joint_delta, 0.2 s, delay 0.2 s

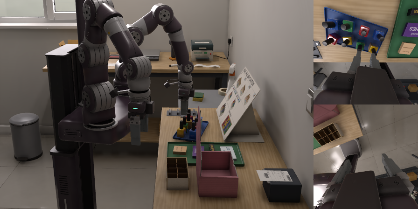R joints 41 -8 15 123 0 50 -41, 258 -358 291, 0 0 -100, 0 -100 0, 94. L joints 26 9 35 117 2 19 -29, 310 310 125, 0 -2 -100, -1 -100 2, 30. Torso joints 768. Base. Camera 558 -1494 821, -20 92 -34, 98 21 -1

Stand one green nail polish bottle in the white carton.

R499500500500499500501500 L535527510479467479491500 B500500500
